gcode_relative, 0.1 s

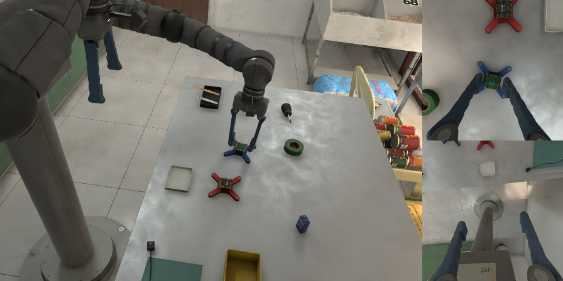R 327 -94 321, 0 0 -100, 9 -100 0, 124. L 660 86 35, -5 -21 -98, -98 20 1, 48. Camera 627 -699 730, -6 74 -67, 99 14 7

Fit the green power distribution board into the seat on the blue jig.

T2 G91 G1 X0.0 Y-0.1 Z7.2
